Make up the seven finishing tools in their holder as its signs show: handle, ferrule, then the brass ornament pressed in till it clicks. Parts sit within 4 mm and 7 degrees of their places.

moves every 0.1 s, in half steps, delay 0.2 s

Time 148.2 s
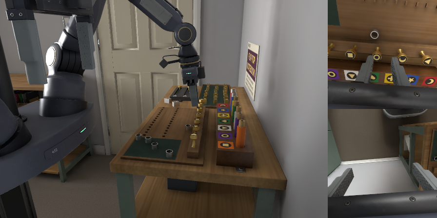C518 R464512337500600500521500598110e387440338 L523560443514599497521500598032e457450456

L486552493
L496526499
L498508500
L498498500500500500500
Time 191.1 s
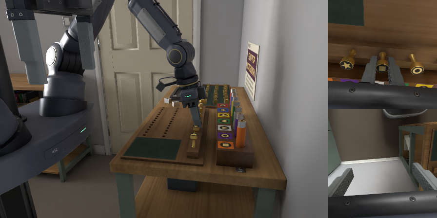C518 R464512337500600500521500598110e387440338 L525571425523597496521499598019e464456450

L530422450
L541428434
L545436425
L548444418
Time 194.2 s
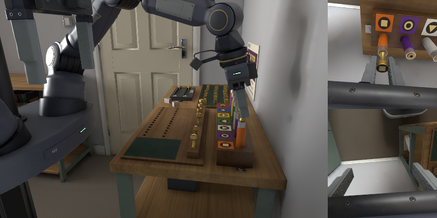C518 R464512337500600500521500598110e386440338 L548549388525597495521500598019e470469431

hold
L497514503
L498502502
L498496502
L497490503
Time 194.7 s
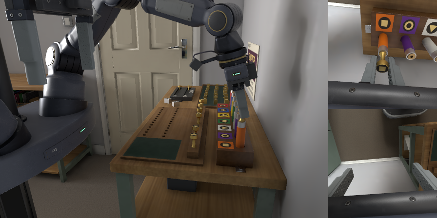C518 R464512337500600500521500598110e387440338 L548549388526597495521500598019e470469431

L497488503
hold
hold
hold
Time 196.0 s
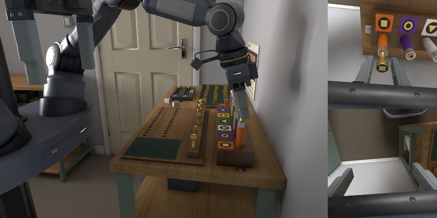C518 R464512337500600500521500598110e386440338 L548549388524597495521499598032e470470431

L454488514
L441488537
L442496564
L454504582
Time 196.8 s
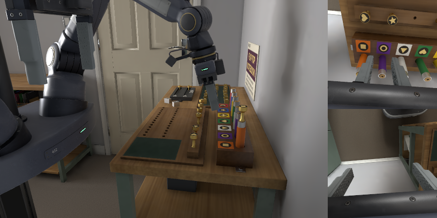C518 R464512337500600500521500598110e387440338 L533549408525597495521500598032e460454444

L486524595
L488530595
L488534586
L491538561
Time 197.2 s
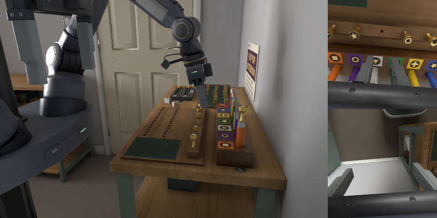C518 R464512337500600500521500598110e387440338 L530554426524597495521500598032e458450455

L495536536
L497522515
L499506504
L498498500
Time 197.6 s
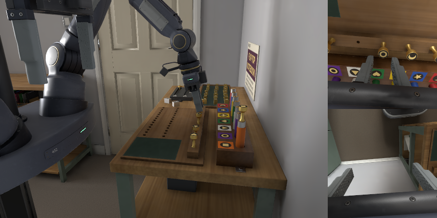C518 R464512337500600500521500598110e387440338 L528562440524597495521500598032e460451462

hold
L498502500
L498518500498500500500
L498536500
L500540500
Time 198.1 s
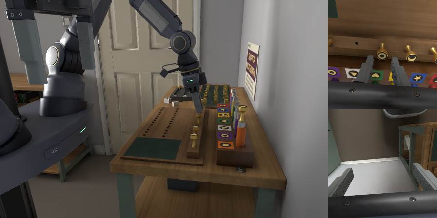C518 R464512337500600500521500598110e387440338 L528563440524597495521500598032e461452462

L500534500
L498518500
L498504500
hold
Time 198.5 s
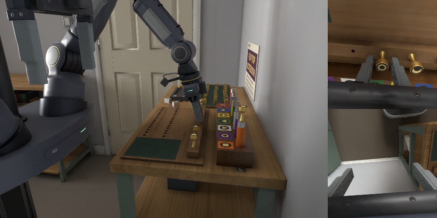C518 R464512337500600500521500598110e387440338 L528571440523597495521500598032e465455461

L498498500500500500478
hold
hold
hold
L500494500
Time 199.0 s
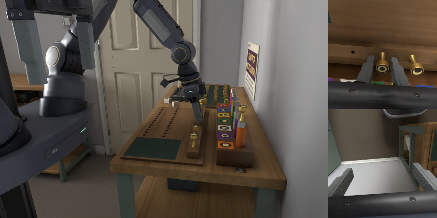C518 R464512337500600500521500598110e387440338 L528571440523597495521500598023e465455460

L500472500
L503444493
L514426472
L530422450
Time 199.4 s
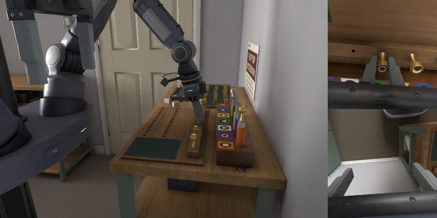C518 R464512337500600500521500598110e387440338 L528569440523597495521500598019e464455461

L541428434
L544438427
L546446420
L549450416
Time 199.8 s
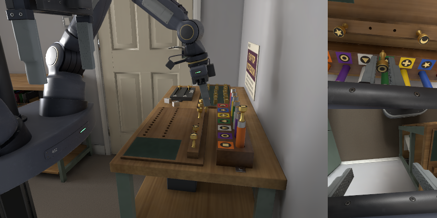C518 R464512337500600500521500598110e387440338 L534554430523597495521500598019e461452458

L549460416
L550468418
L539488436
L527504455
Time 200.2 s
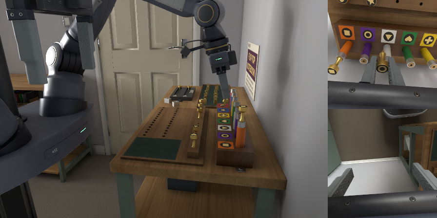C518 R464512337500600500521500598110e386440338 L545543413523597495521500598019e466458448

L512508479
L503502495
hold
hold
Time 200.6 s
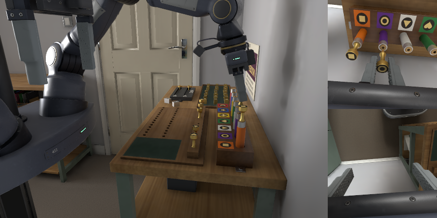C518 R464512336500600500521500598110e386440338 L551543402523597495521500598019e470465441

L499506504500500498500
L497512505
L497514503
L498514502
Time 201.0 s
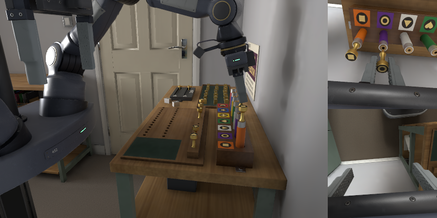C518 R464512337500600500521500598110e386440338 L551544402524597495521500598019e470465441

L498516502
L498516502
L496518501
L496520501
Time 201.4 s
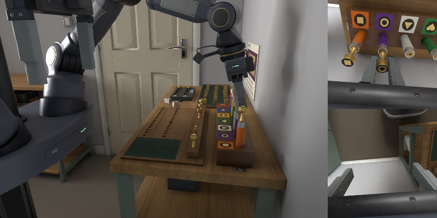C518 R464512337500600500521500598110e386440338 L551548403524597494521500598019e471466441

L495520503
L495524503
L495524503
hold
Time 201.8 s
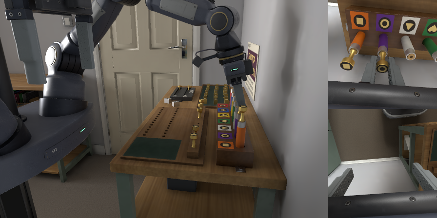C518 R464512337500600500521500598110e387440338 L551549402525597494521501598019e471466440

L497514503
L497502503
L498496502
L498490502
L498488502
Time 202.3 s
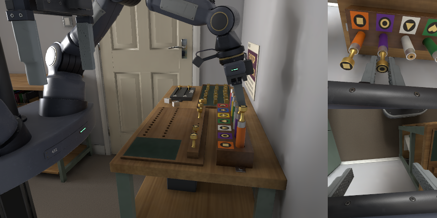C518 R464512337500600500521500598110e387440338 L551549402525597494521501598019e471466440

hold
hold
hold
L498502500
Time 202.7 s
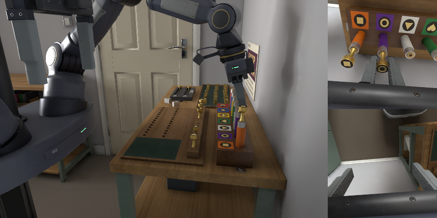C518 R464512337500600500521500598110e386440338 L551548403524597494521501598019e471466441

L498506500500500500513
hold
hold
hold
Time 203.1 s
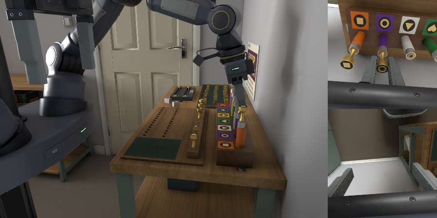C518 R464512337500600500521500598110e386440338 L551549402524597494521500598019e471466440

L497500503
hold
L495498503
L475492507e482480500
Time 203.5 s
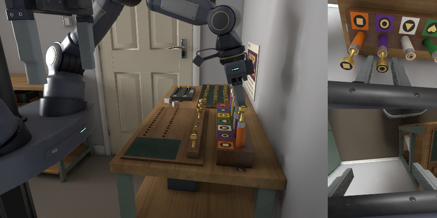C518 R464512337500600500521500598110e386440338 L551549403524597494521500598032e471466440

L452486516500498498500
L437486540500492500500
L437492567500484500500
L451500586500478500500
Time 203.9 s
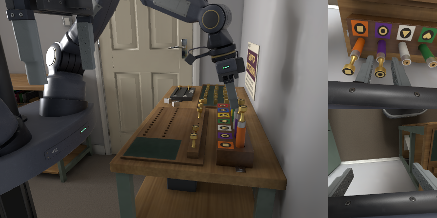C518 R464512336500600500521500598110e386440338 L544547405525597495520500598032e467461441

L465506595500476502500
L477510603500476502500
L484514604500476502500
L490516605500476502500
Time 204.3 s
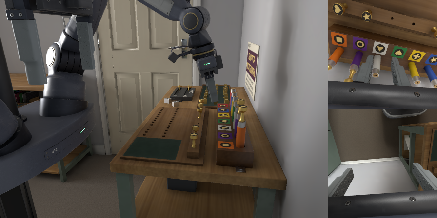C518 R464512337500600500521500598110e387440338 L535548423525597499504500600032e459452450

L494518604500476500500
L496522605500476500500
L498524603500476500500
L501530600502476502500
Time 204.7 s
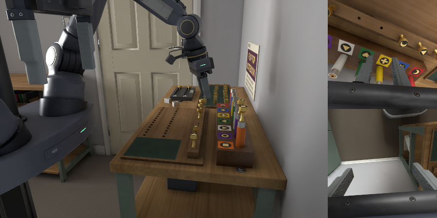C518 R464512337500600500521500598110e387440338 L533552445524597503486501599032e457449458

L503534591502478500500
L503536569500486500500
L501534543500494500500
L500522518
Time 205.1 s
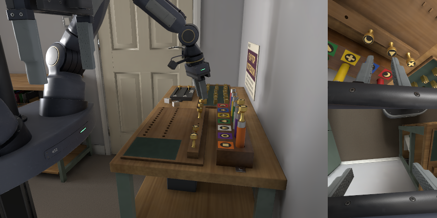C518 R464512337500600500521500598110e387440338 L534559465523597507470500595032e460451464

hold
hold
hold
hold
hold
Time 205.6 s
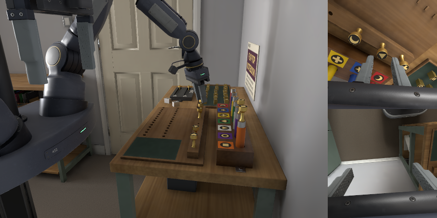C518 R464512337500600500521500598110e387440338 L534563469523597507469500595032e462453465

hold
L498498498
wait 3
L498520500
L500540500
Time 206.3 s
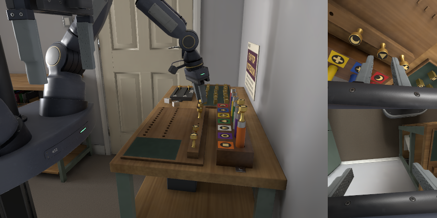C518 R464512337500600500521500598110e387440338 L534563469523597508469500595032e462453465

L500542500
L498532500
L496518501
hold
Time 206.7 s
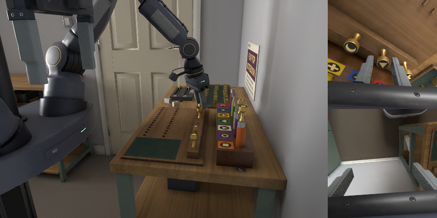C518 R464512337500600500521500598110e387440338 L534570469523597508469500595032e466456464

L500498500
L500498500500500500478
hold
hold
hold
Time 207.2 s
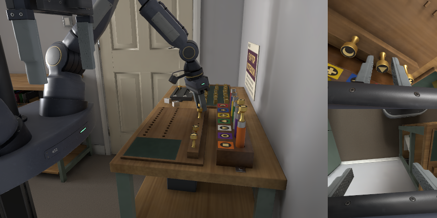C518 R464512337500600500521500598110e386440338 L534571469523597508469500595032e467457464

hold
hold
L498494500
L498472498
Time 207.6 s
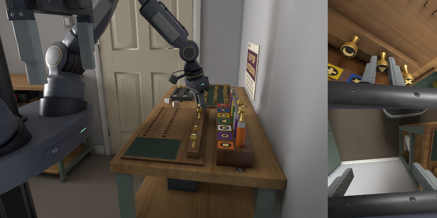C518 R464512337500600500521500598110e387440338 L534571469523597508469500595020e467457464

L500446492500502500500
L512430469500510500500
L521428444500518500500
L529436424500526500500
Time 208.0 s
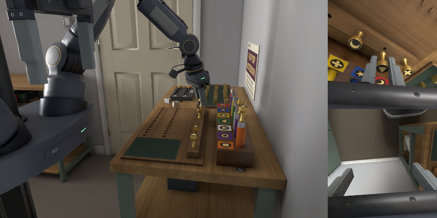C518 R464512337500600500521500598110e387440338 L535564467523597507470500596020e464454464

L530444414500528500500
L532452411500528500500
L533454409500528500500
L535460408500528498500
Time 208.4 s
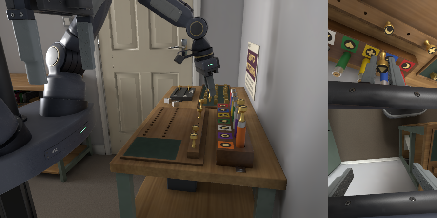C518 R464512337500600500521500598110e387440338 L541551451524597503489500599020e462452462

L536464404500530498500
L535472405500528500500
L533478407498526500500
L525494427498516498500
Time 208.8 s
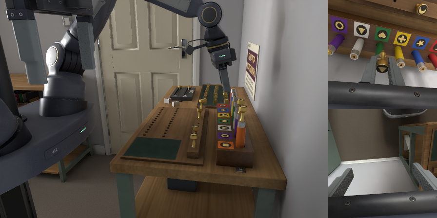C518 R464512337500600500521500598110e386440338 L549543431524597498510499599020e465456455

L516506451500508498500
L507508476
hold
hold
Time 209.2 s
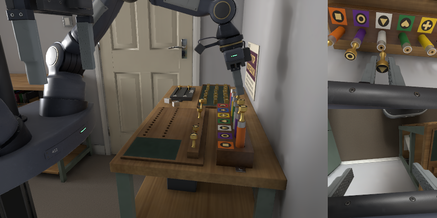C518 R464512337500600500521500598110e386440338 L554543416524597495521500598020e470462448

hold
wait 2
L499498504
hold
hold
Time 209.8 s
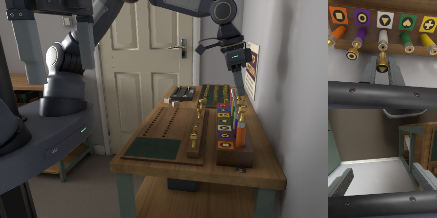C518 R464512337500600500521500598110e386440338 L554543416524597495521500598020e471463448

hold
L498506500498502500500
L496514499496502501500
L496518501
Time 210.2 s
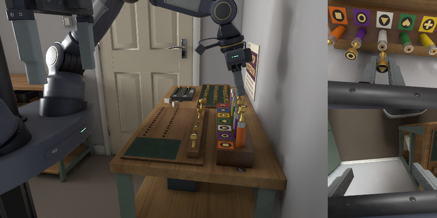C518 R464512337500600500521500598110e386440338 L554543417524597495521500598020e471463448

L498514500
L498514500
L498516500
L498520500
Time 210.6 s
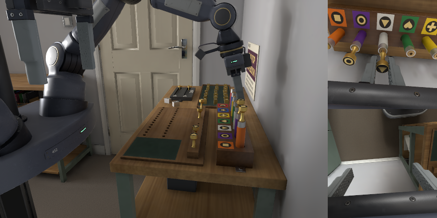C518 R464512337500600500521500598110e386440338 L554547416523597493521501598020e472464448

L497520503
L495522503
L495526503
L495526503
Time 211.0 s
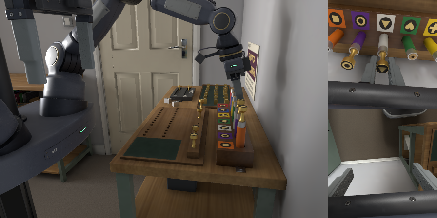C518 R464512337500600500521500598110e386440338 L554549416524597493521502598020e472464448

L495524503
L497512503
L497502503
L498494502
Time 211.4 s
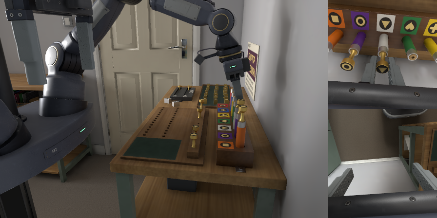C518 R464512337500600500521500598110e387440338 L554549416525597493521501598020e472464448

L498488502
L498488500
hold
hold
